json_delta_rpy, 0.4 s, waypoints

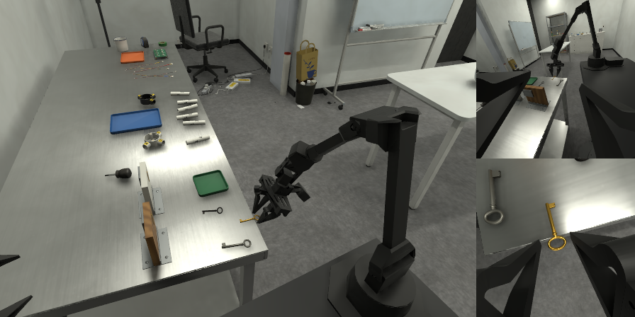R 405 -360 813, 7 47 -88, 98 -18 -2, 40. L 262 159 1080, 20 -98 -10, -91 -14 -39, 66. Camera -98 -35 1504, 70 -35 -62, -45 -90 1

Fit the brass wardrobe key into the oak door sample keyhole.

{"right": {"position": {"x": -1.2, "y": -7.6, "z": 0.5}, "rotation": {"roll": 26.3, "pitch": -1.6, "yaw": -1.6}}, "left": {"position": {"x": -0.2, "y": 0.0, "z": 0.1}, "rotation": {"roll": 0.0, "pitch": -0.1, "yaw": 0.0}}}
